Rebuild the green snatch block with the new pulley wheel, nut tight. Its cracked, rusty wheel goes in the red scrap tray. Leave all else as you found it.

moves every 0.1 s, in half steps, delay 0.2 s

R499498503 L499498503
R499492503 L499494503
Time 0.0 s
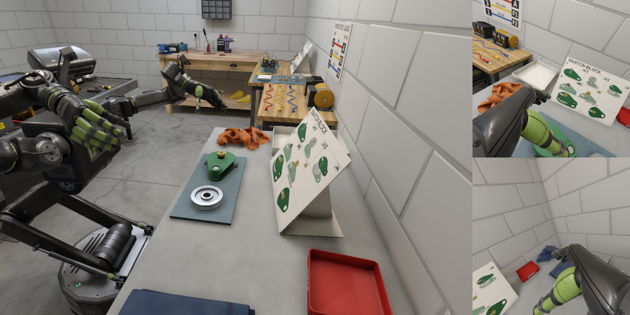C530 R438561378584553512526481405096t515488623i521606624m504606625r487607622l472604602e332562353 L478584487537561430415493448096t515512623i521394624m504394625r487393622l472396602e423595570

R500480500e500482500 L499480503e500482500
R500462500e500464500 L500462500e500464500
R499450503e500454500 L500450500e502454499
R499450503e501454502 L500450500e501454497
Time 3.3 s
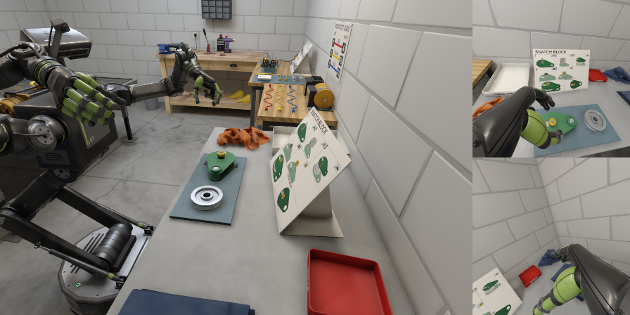C530 R438547378584553512526481405096t515488623i521606624m504606625r487607622l472604602e331547353 L471578490493576435400494503050t515485624i523420625m506419625r490460565l479461559e420587576

L488516504512536496500t500501500
L488516504511536494500
L487518505511536494500
L487518505511536494500
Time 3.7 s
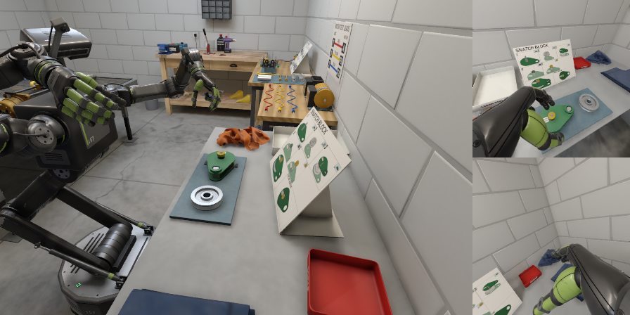C530 R438547378584554512526481405096t515488623i521606624m504606625r487607622l472604602e331547353 L468583491479581446405495529056t515489624i524418625m506418625r490460566l478461560e420589575

L487516505511536494500e505500493
L488516502510536493500
L486516503510536490500
L486518503509536491500
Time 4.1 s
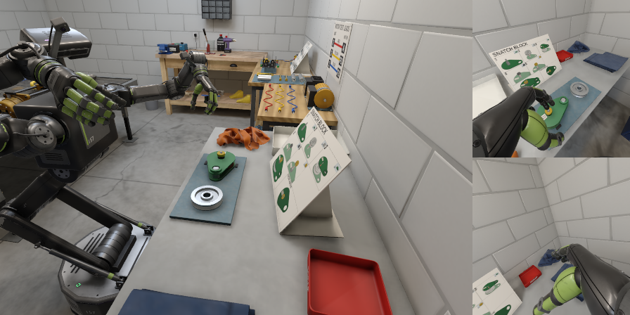C530 R438547378584554512526481405096t515488623i521606624m504606625r487607622l472604602e331547353 L465587492470586460416495554056t515489624i524418625m506418625r490460566l478461560e421590573

L486518503509536491500
L486518503509534491500
L484516504507536492500
L485516506506536490500
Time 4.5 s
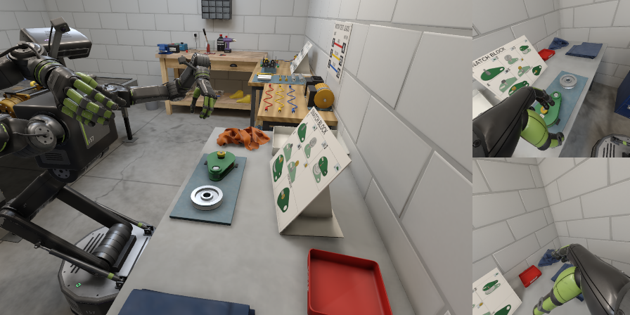C530 R438547378584554512526481405096t515488623i521606624m504606625r487607622l472604602e331547353 L462591493467591475433496574056t515489624i524418625m506418625r490460566l478461560e423591571

L485516506505536488500
L484518504505536488500
L484518504503536489500
L484518504503536489500
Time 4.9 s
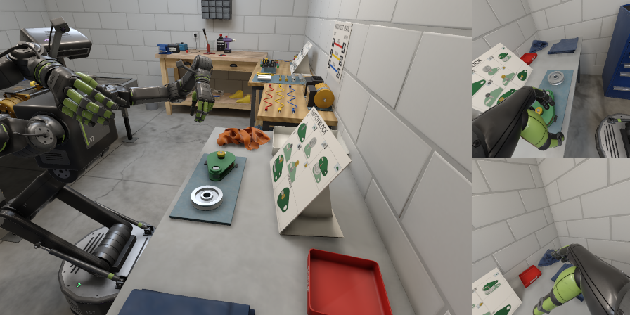C530 R438547378584554512526481405096t515488623i521606624m504606625r487607622l472604602e331547353 L459596495469594488455497589056t515489624i524418625m506418625r490460566l478461560e424592569

L484516504502534487500
L482518505502536487500
L482518505501536488500
L483518507499536489500
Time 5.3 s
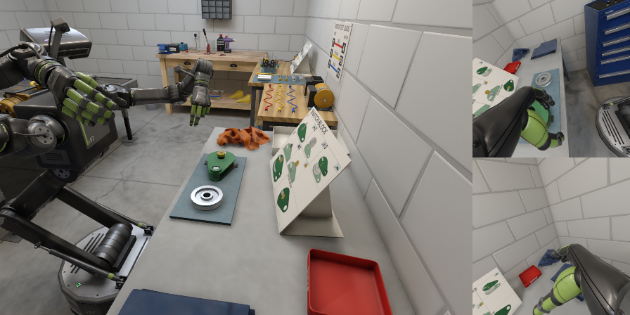C530 R438547378584554512526481405096t515488623i521606624m504606625r487607622l472604602e331547353 L456600496476597497480498598056t515489624i524418625m506418625r490460566l478461560e425595567

L483516507498536488500e497506504
L483518507498536488500
L483518507498534488500
L482518505497536490500
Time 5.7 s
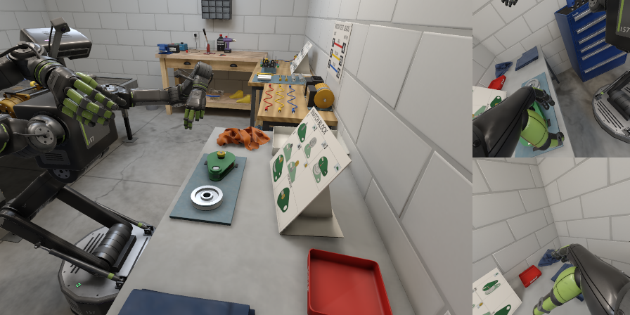C530 R438547378584554512526481405096t515488623i521606624m504606625r487607622l472604602e331547353 L453604497484599502504499600056t515489624i524418625m506418625r490460566l478461560e425597567

L483518507497536490500
L483518507494536489500
L484516508494534489500
L486514508495530491500e495504507
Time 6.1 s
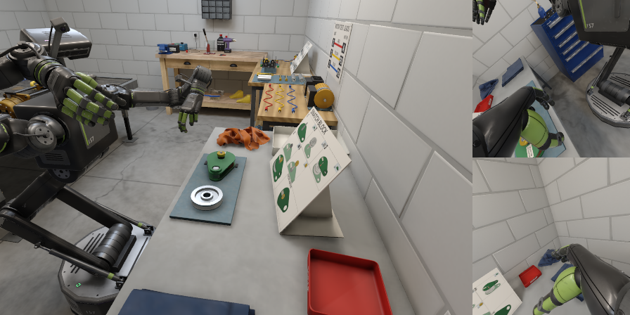C530 R438547378584554512526481405096t515488623i521606624m504606625r487607622l472604602e331547353 L450608498494600503533499594056t515489624i524418625m506418625r490460566l478461560e425600566

L491508505497518495500e494500510
Le497498506
L498500501
hold
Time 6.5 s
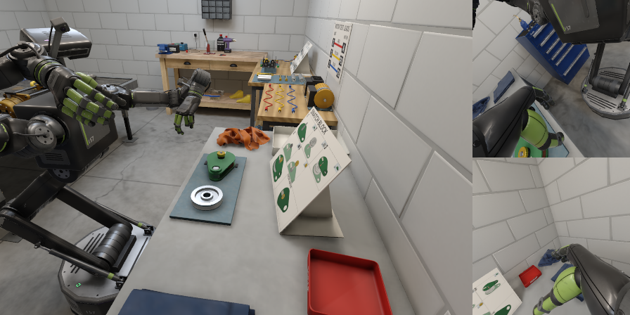C530 R438547378584554512526481405096t515488623i521606624m504606625r487607622l472604602e331547353 L448611499500600500549500587056t515489624i524418625m506418625r490460566l478461560e424601567

hold
hold
L499498503
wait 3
B506499499
L498498501 B518496495
